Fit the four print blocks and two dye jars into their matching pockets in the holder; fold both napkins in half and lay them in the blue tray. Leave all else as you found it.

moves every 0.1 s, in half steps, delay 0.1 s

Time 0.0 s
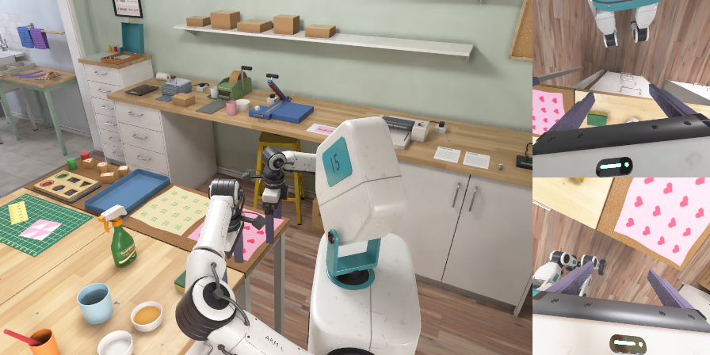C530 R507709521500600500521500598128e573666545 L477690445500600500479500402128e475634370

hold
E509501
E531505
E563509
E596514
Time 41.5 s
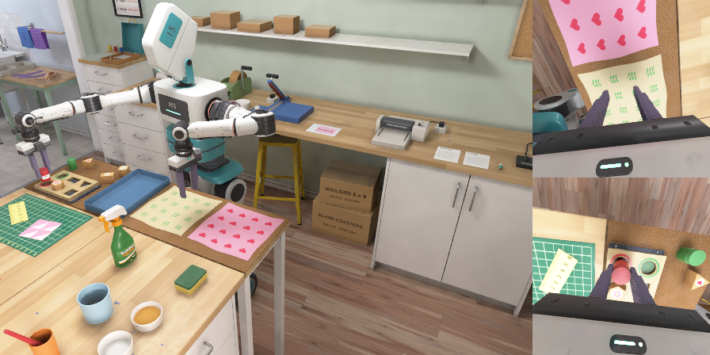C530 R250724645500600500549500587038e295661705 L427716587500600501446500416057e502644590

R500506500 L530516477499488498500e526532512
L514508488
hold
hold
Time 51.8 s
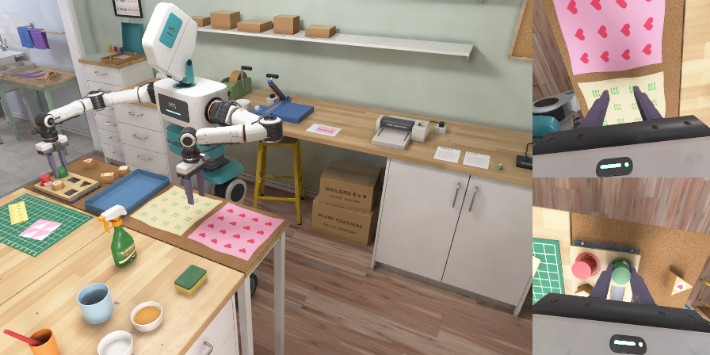C530 R259731663500600499549501587048e291666732 L431718584500600500450500413057e505648592

hold
hold
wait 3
R502484499
R501464502502500499500
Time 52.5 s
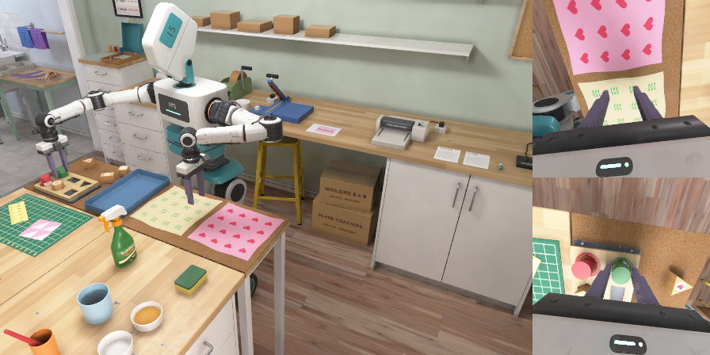C530 R259730663500600499549501587048e291666732 L431718584500600500450500413057e505648592

R506444510
R517438523502498499500
R536462551500496500500
R552490574500494500517
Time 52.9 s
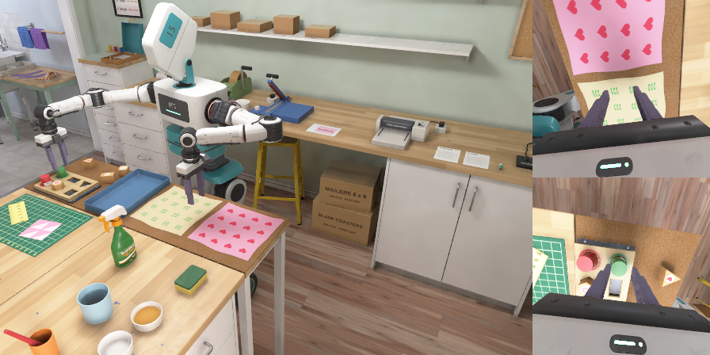C530 R262720666500600500548500588048e291662738 L431718584500600500450500413057e505648592

R558506587502494499500
R560508586500494497500
R556508578500494497500
R549506566502494499500
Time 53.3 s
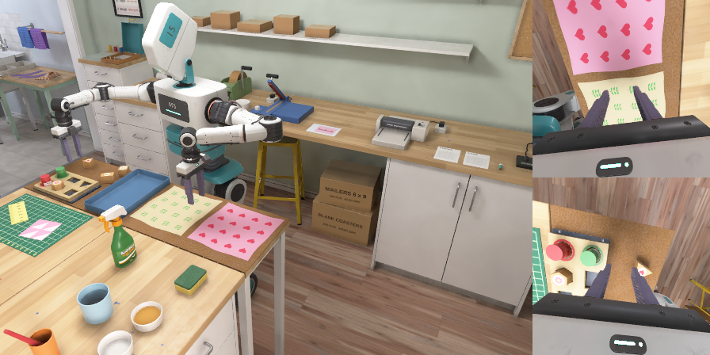C530 R275720686500600500544500590065e295661759 L431718584500600500450500413057e505648592

R534506550502496499500
R522504532
R511502517
hold
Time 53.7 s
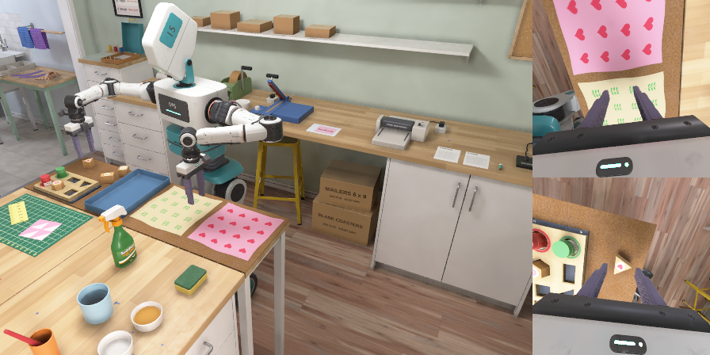C530 R281721694500600500542500591065e298660767 L431718584500600500450500413057e505648592

hold
hold
R499516498500498500500
R499532498
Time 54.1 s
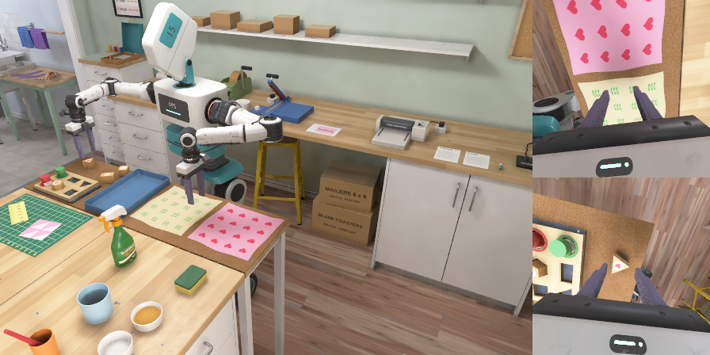C530 R281722694500600500541500591065e298660767 L431718584500600500450500413057e505648592

R500544500500498500500
R500546500
R500540500
R500532500
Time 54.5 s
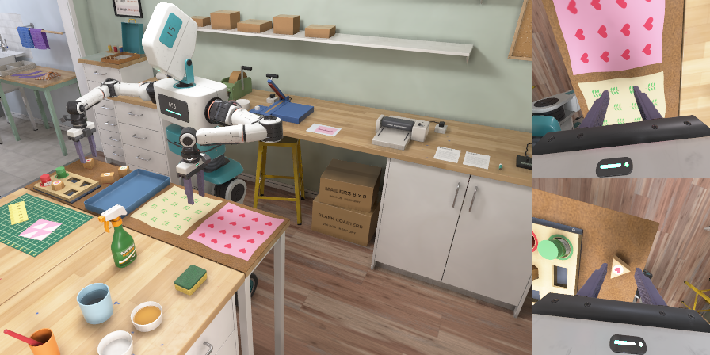C530 R281731694500600500541499591065e298662767 L431718584500600500450500413057e505648592

R500518500
hold
hold
R500500500500500500460
R500500500500500500460
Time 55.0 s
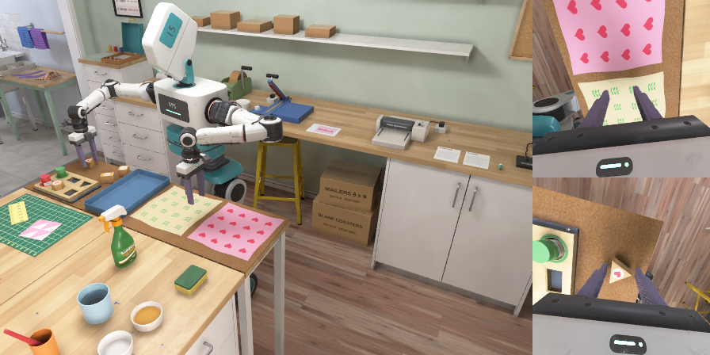C530 R281734694500600500541500591065e298662767 L431718584500600500450500413057e505648592

R500500500500500500460
hold
R500500500500500500460
R500500500500500500490
R500500500500500500490
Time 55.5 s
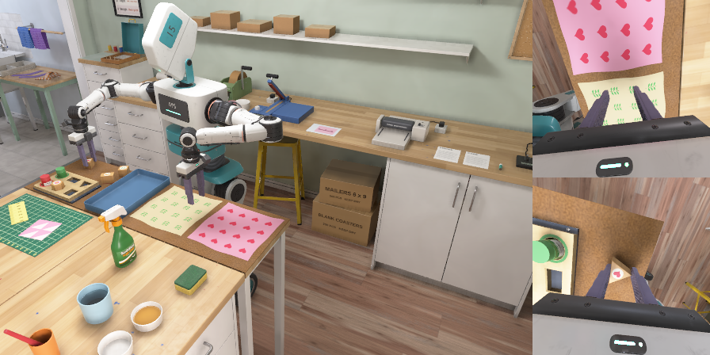C530 R281734694500600500541500591045e298662767 L431718584500600500450500413057e505648592

R500500500500500500490
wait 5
R500482500
R500462500500498500500
R499438498500496500500
R502424496500494500500
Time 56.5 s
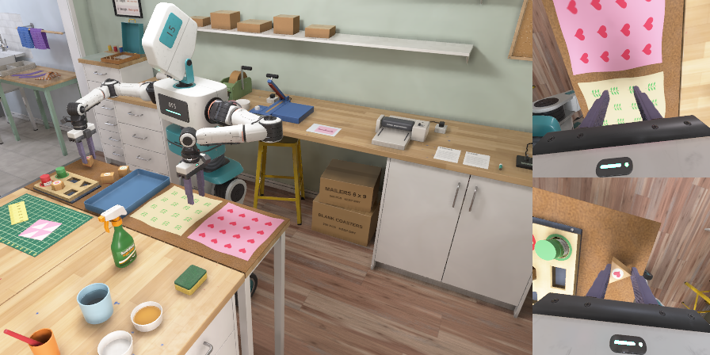C530 R281726694500600500539500592045e298661767 L431718584500600500450500413057e505648592

R506428479500486500500
R510444463500478500500e482490463
R513468447500472500500
R515488437500468500500
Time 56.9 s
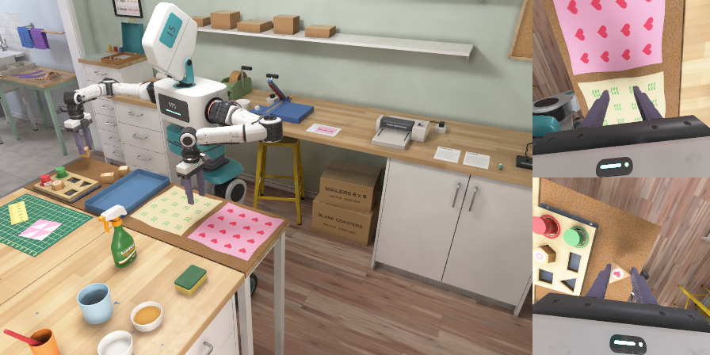C530 R283714687500600500525500597045e295659760 L431718584500600500450500413057e505648592

R515498432500464500500
R517500430498464501500
R518500429498464501500
R518500429498464501500
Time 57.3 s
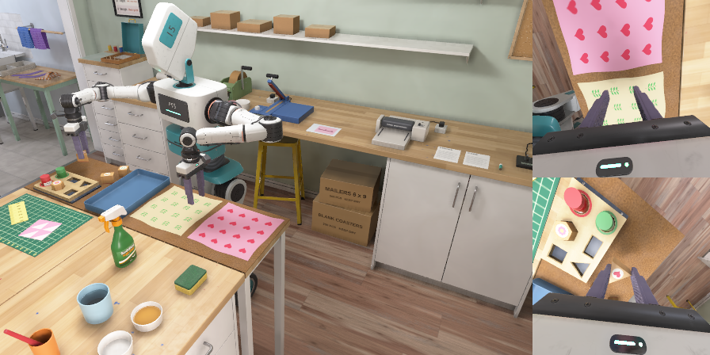C530 R286714672500600500498500600045e291661745 L431718584500600500450500413057e505648592

R517500430500464500500
R517500430500464500500
R517500430498466501500
R517500433498466501500
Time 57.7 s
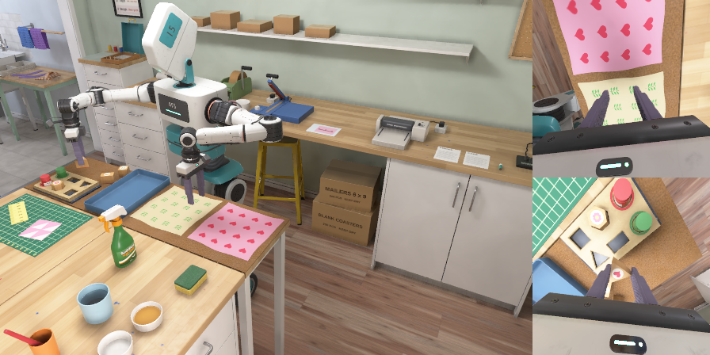C530 R290714656500600500472500596045e290662730 L431718584500600500450500413057e505648592

R515506443500468500500
R511516454500472500500
R507536468497480500500
R504550480497488500500
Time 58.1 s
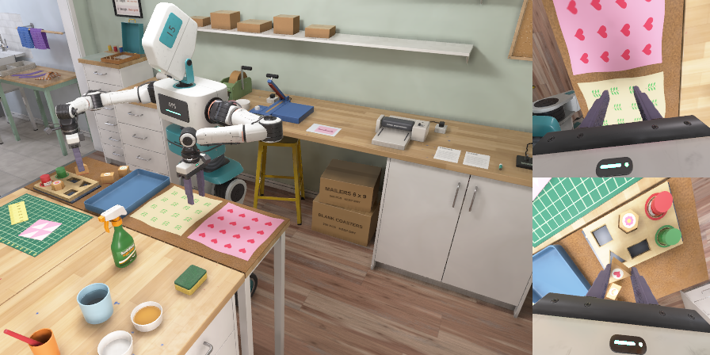C530 R293719646500600500451500587045e291663720 L431718584500600500450500413057e505648592

R502548493500492500500
R502534499
R502518499
R500506500
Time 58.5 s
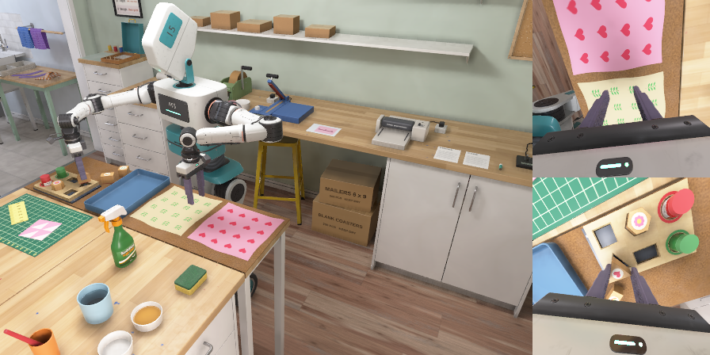C530 R293726645500600500449500586045e292666720 L431718584500600500450500413057e505648592

hold
hold
R500500500500498500500
R500504500
R501510502500498500500
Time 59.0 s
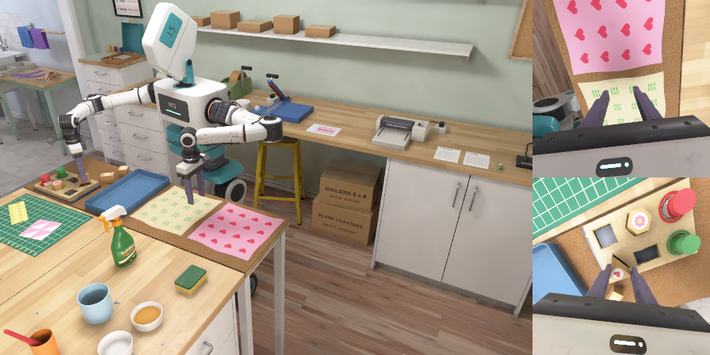C530 R293726645500600500448500586045e292667720 L431718584500600500450500413057e505648592

R501510502
R500510500
R499510498
R500510500
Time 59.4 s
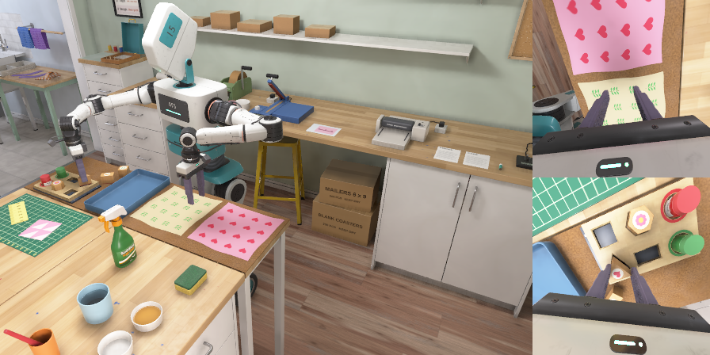C530 R293728645500600500448500585045e292668720 L431718584500600500450500413057e505648592

R500508500
R500510500
R500510500
R500510500
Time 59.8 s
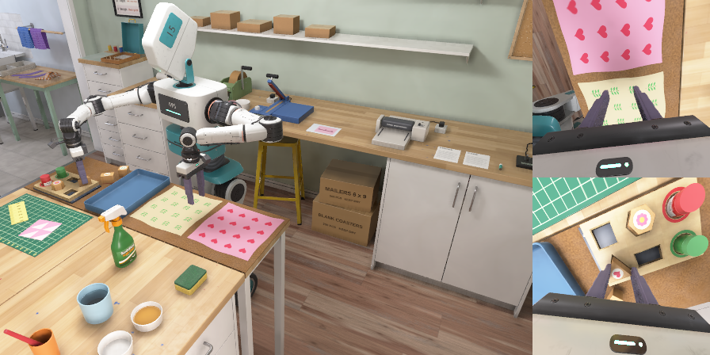C530 R293731645500600500448500585045e292668720 L431718584500600500450500413057e505648592

R500508500
R500506500
hold
hold
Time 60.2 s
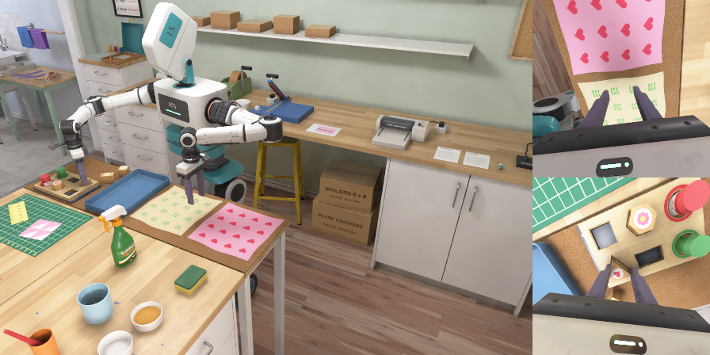C530 R293732645500600500448500585045e292669720 L431718584500600500450500413057e505648592

R500500500500500500510
hold
hold
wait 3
R500486500
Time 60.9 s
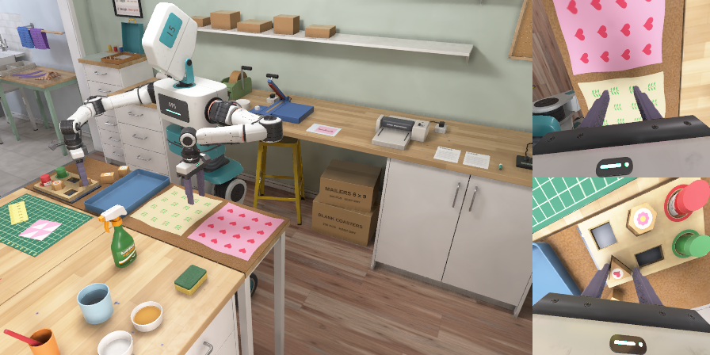C530 R293732645500600500448500585055e292669720 L431718584500600500450500413057e505648592

R500468500
R504446502500502500500
R511438507500506500500
R534456518500516500500
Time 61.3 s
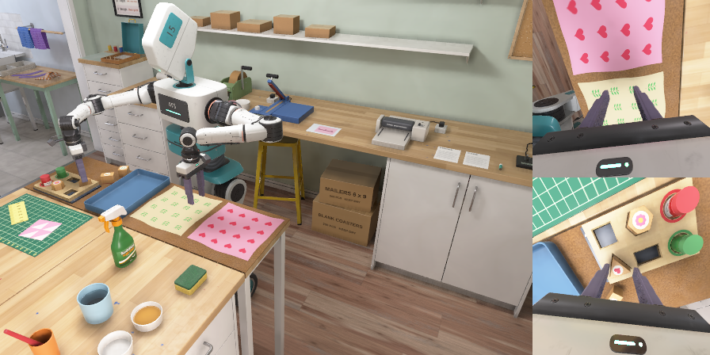C530 R294723645500600500449500586055e292665720 L431718584500600500450500413057e505648592

R560484530500526500495
R565500534502530499500
R561506532502530499500
R556508529502528499500
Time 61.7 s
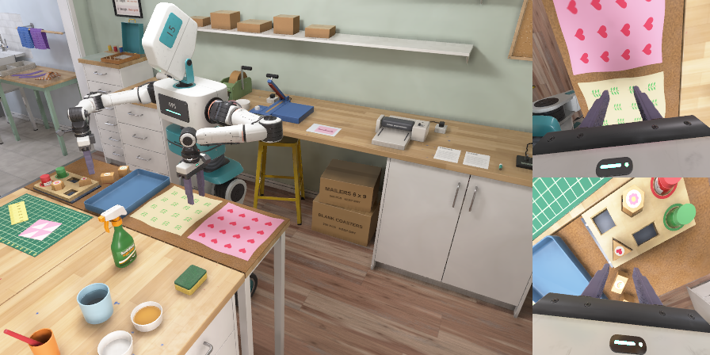C530 R305720651500600500466500594050e291665725 L431718584500600500450500413057e505648592

R549506524502524499500
R536504517500518500500
R523502512500512500500
R511502507
